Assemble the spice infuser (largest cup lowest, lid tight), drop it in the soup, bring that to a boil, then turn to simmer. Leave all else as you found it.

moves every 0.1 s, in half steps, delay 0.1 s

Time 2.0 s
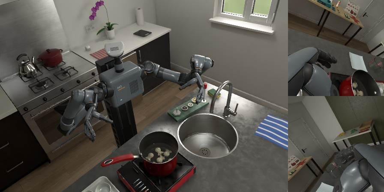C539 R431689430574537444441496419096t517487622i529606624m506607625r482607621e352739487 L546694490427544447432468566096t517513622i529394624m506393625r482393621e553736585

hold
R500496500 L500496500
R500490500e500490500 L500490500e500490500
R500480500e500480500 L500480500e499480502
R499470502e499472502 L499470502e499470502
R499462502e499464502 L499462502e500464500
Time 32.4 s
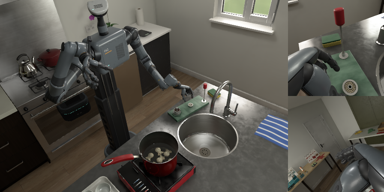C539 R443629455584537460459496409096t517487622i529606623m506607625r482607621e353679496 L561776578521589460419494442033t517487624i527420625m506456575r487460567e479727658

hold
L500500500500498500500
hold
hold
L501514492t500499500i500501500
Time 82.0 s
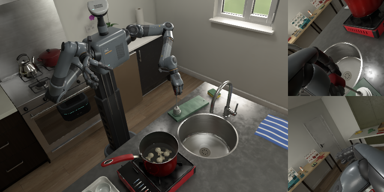C539 R443629456584537460459496409096t517487622i529606623m506607625r482607621e353679496 L535738553501600501478500597018t516471623i525437624m506437624r487459558e530661662

L501502503501568503500
L501502503502564501500
L499502502502568501500e512492464
L499502502501572503500e511508461
L497502501501576503500
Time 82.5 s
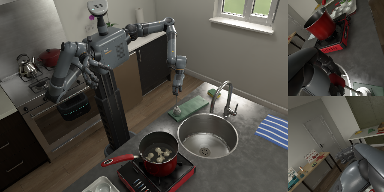C539 R442629455584537460459496409096t517487622i529606623m506607625r482607621e353679496 L535738553501600500534499594018t516471623i525437624m506437624r487458557e532655656

L499502502501588503500
L499502502499600502500e507532424
L499502502499606502500
L500502500502606501500
L500502500503606499500e492518400
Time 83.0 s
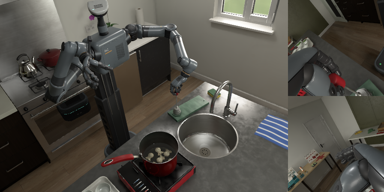C539 R443629456584537460459496409096t517487622i529606623m506607625r482607621e353679496 L535738554500600499593500536018t516471623i525437624m506437624r486458557e534663639

L502502501501604498500
L502502501502586501500
L501502503503560499500t504475491i499512496m500513495
L501502503501532498500t501490497i500505498m500505498
Lt500501500i500499500m500499500
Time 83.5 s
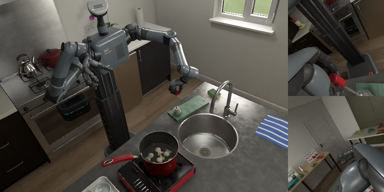C539 R442629455584537460459496409096t517487622i529606623m506607625r482607621e353679496 L535738553500600500589500454018t516471623i525436624m506437624r486458557e531666619

Lt500501500i500499500
Lt500501500i500498500m500498500
Lt500501500i500498500m500498500
Lt500504500i500495500m500494500r500500501
Lt501507500i501494500m500492500r500501505
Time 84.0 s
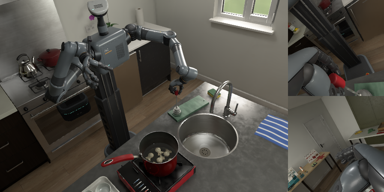C539 R443629456584537460459496409096t517487622i529606623m506607625r482607621e353679496 L535739554500600500588500452023t516474623i525434624m506435624r486458557e531667619

Lm500494500r500501505
Lt501503500i500497500r500501505
L500498500500492500500t501500500r500501505e502492501
L500498500500472500500t500499500r500501504e505492518
L500500500500446500500
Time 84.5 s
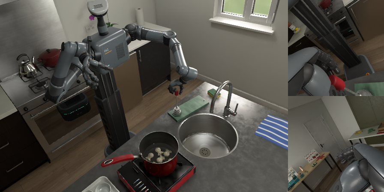C539 R443629455584537460459496409096t517487622i529606623m506607625r482607621e353679496 L535739554500600500590500457036t517480623i526428624m506427624r487460565e531666620

L499502502500418500500r500500501
L500500504500402500500r500500501e514488583
L500498504498396499500
L498500504498396499500
L496500500500396500500e498470589
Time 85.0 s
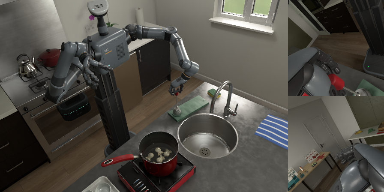C539 R443629455584537460459496409096t517487622i529606623m506607625r482607621e353679496 L535739554501600500596499527036t517480623i526427624m506427624r487460566e534664636

L496500498500400500500
L497498497498412499500
Re500498500 L498500499498422499500e493454541
L498500499498430499500
L499498497498436499500
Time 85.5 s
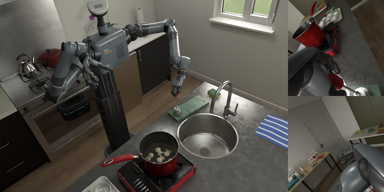C539 R443629455584537460459496409096t517487622i529606623m506607625r482607621e353679496 L535739554500600501541499591036t517480623i526427624m506427624r487460567e533654654

L496500498498440499500e492522533
Re500500500 L495500498498440499500e489556539
L496502498500428500500e485582539
L501498498499412497500
L505498498499400497500
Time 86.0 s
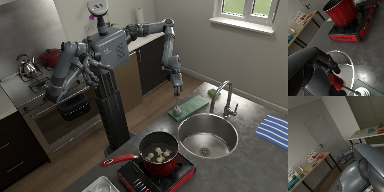C539 R443629455584537460459496409096t517487622i529606623m506607625r482607621e353679496 L534739553499600501482499598036t517480623i526427624m506427624r487460567e530662662

L504498495499396497500
L502500495499396497500
L502500496501396498500
L501500498501410498500e498550427
L500500500503430499500m500501500e501526435
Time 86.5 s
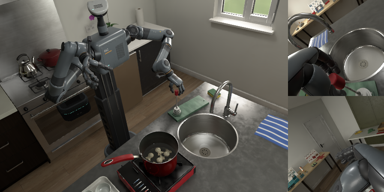C539 R442629455584537460459496409096t517487622i529606623m506607625r482607621e353679496 L535739553499600499410500543036t517480623i526427624m506427624r487460567e529680654

L500500500503458499500t500496500i500504500m500505500
hold
Lt500496500i500504500m500505500
Lt500497500i500504500m500505500
L500500500500500500500t500497500i500504500m500505500
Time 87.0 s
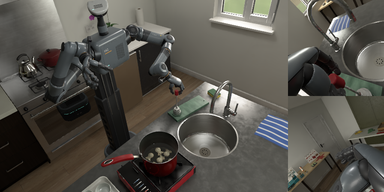C539 R443629455584537460459496409096t517487622i529606623m506607625r482607621e353679496 L535739553500600500401500510028t517476623i526431624m506432624r487460567e528684645

L500500500t500497500i500504500m500505500
Lt500496500i500504500m500501500
Lt500501500i500504500m500499500
Lt501492498i500503499m500505498r500500499
Lt502480494i499508497m500511496r500500497
Lm500510496
Lt502479493i499509497m500510496r500500497
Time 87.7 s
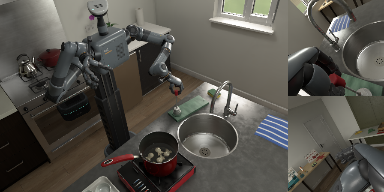C539 R443629455584537460459496409096t517487622i529606623m506607625r482607621e353679496 L535739553500600500401500510019t517472623i525436624m506437624r487460564e528684645

L500500500t502478493i499510497r500500497
L500500500500512500500t502479493r500500497
L500500500500528500500m500511496r500500497
L499500502500552500500r500500497
L497500501499576502500e504454559
L498502504499588502500t503477492i499511496m500512495r500499498
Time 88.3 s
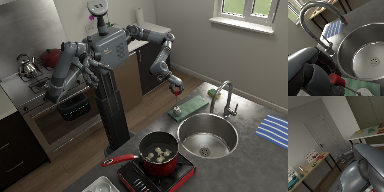C539 R442629455584537460459496409096t517487622i529606623m506607625r482607621e353679496 L535739552500600500408500538018t517471623i525436624m506437624r487460559e529678653

L498502504499590502500t503474491i499513496m500514494
L497502501499592502500t503471489i499515495m500515493r500499499
L499502502501592503500t503470488r500499499
L499502502501584503500r500499499e506444505
L499504502499576502500r500499499e510434491
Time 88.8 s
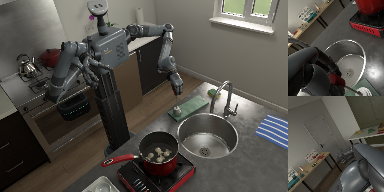C539 R442629456584537460459496409096t517487622i529606623m506607625r482607621e353679496 L534739553500600501467499594018t517471623i525437624m506437624r487458557e530664663

L501504503499570502500
L503502503501566503500
L503504503502564501500
L499502502502562501500t504471489i499514495e507506475
L497502501501552503500t503472489
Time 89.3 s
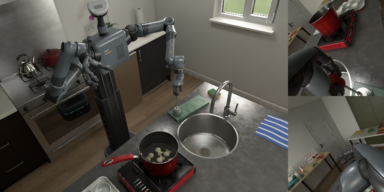C539 R442629455584537460459496409096t517487622i529606623m506607625r482607621e353679496 L535738553501600500529500596018t517471623i525437624m506437624r486457556e532656656

L497502501499540502500t503471489
L497502501500522500500t502478492i499511496m500511495
Lt502476491i499512496m500512495
L499502502t503472489i499514495m500514494
Lt503470488i499515495m500515493
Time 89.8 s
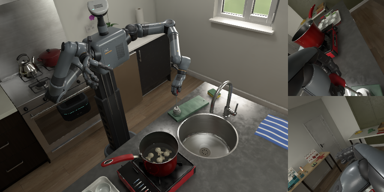C539 R443629456584537460459496409096t517487622i529606623m506607625r482607621e353679496 L535738553500600500551500586018t517471623i525436624m506437624r486457556e533658654

L501502503502514501500
L501502503502554501500
L502502501500580500500
L500502500499556502500
hold
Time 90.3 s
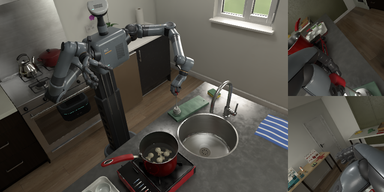C539 R442629456584537460459496409096t517487622i529606623m506607625r482607621e353679496 L535738554500600500576500565018t518471623i525436624m506437624r486457556e533662648

hold
Lt501471488
L501502503501510498500
L504502502501544498500e502508461
L504502500500568500500
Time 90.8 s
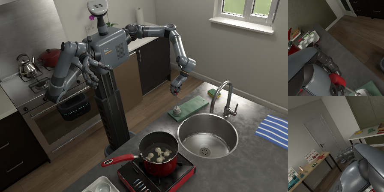C539 R442629456584537460459496409096t517487622i529606623m506607625r482607621e353679496 L534738554500600500583500556017t519471623i525436624m506438624r486457556e534664645

L501502498502548501500
L501502498502518501500t499471488i499516494
hold
hold
L501502503501532498500
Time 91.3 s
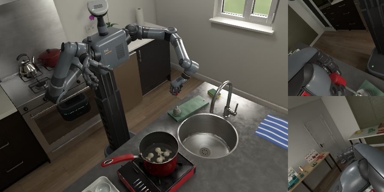C539 R442629455584537460459496409096t517487622i529606623m506607625r482607621e353679496 L535738553499600500596501527017t520471623i525436624m506438624r486457556e534666637

L502502501501560498500e495504447
L501502498500546500500t497472489m500514494
hold
hold
hold
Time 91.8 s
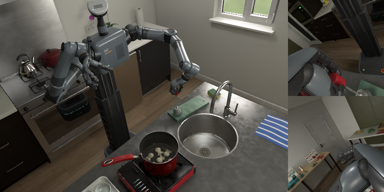C539 R442629455584537460459496409096t517487622i529606623m506607625r482607621e353679496 L535739553500600500600500499017t520471623i525436624m506438624r486457556e533667630

L503502503500532500500
L502502501500556500500
L501502498503542499500
L501502498503518499500t495472488
hold
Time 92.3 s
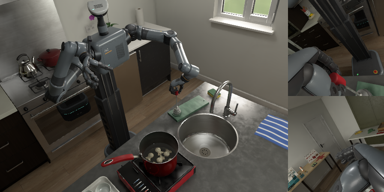C539 R443629455584537460459496409096t517487622i529606623m506607625r482607621e353679496 L535739554500600500597500474017t521471623i525435624m506438624r486457556e532668624

hold
L501502503500480500500e503492512
L499500502501462498500t493472489
L499488502501474498500
L499472502500492500500
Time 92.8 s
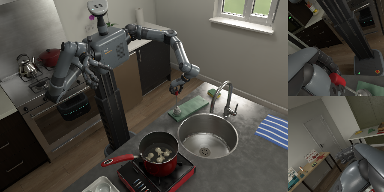C539 R443629455584537460459496409096t517487622i529606623m506607625r482607621e353679496 L535738554500600500599500487017t518471623i525436624m506437624r486457556e532666626

L501450498
L498430495
L491428491498498499500t504472489i499512496m500517492
L486428483498492499500t509472490m500519491
L485444476497482501500e502476505
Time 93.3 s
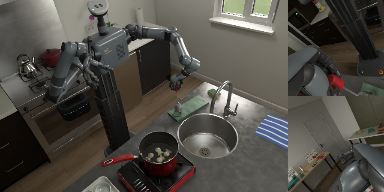C539 R443629455584537460459496409096t517487622i529606623m506607625r482607621e353679496 L535726553500600499600500492016t507470622i525439623m506435625r486457556e533662629

L488462473494472504500e502482514
L486472472492468503500t509472489e503488519
L483472470492468503500e503486519
L478470466490468502500e503488519
L476470465490466502500
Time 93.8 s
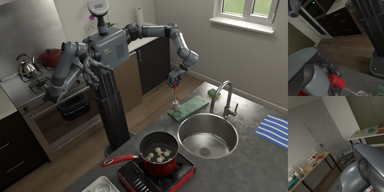C539 R443629455584537460459496409096t517487622i529606623m506607625r482607621e353679496 L530714544499600494598503519017t512471622i525438624m506436625r486457556e534656633

L476470465492466503500
L477472463492468503500t508471489i499513495m500517492
L480472462490468502500
L480472462490468502500
L479470464490466502500
